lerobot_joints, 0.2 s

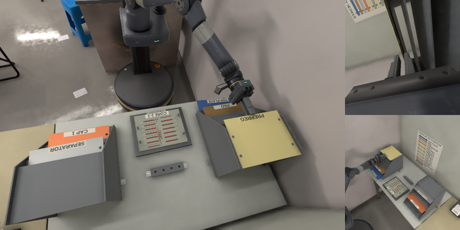R joints -32 74 40 57 -39 40, 826 338 242, 100 0 0, 0 0 -100, 12. Torso joints 524. Base. Camera 1041 -71 798, -42 17 -89, 22 97 8
{"j1.pos": -31.9, "j2.pos": 74.2, "j3.pos": 39.5, "j4.pos": 57.1, "j5.pos": -38.9, "j6.pos": 40.0, "grip.pos": 11, "t1.pos": 523.8, "forward.pos": 0.0, "left.pos": 0.0, "turn_left.pos": 0.0}

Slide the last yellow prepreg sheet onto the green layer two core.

{"j1.pos": -31.2, "j2.pos": 76.4, "j3.pos": 34.7, "j4.pos": 59.1, "j5.pos": -37.0, "j6.pos": 37.1, "grip.pos": 11, "t1.pos": 523.9, "forward.pos": 0.0, "left.pos": 0.0, "turn_left.pos": 0.0}
